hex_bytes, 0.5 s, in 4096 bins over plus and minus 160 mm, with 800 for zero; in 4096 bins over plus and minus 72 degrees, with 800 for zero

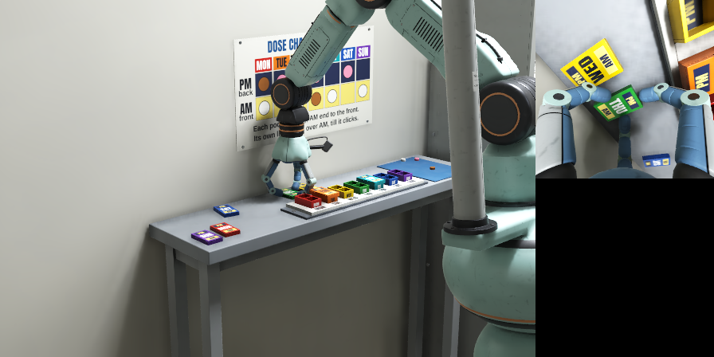R 48 562 1808, 0 100 1, -28 0 -96, 43, tips 0 -29 133, 26 15 133, -26 15 133. Base. Camera 1416, 0 28 96, 100 2 0

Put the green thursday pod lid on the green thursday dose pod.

800800800800800800D478008187EF7D67E87E881D7F17F1800800800
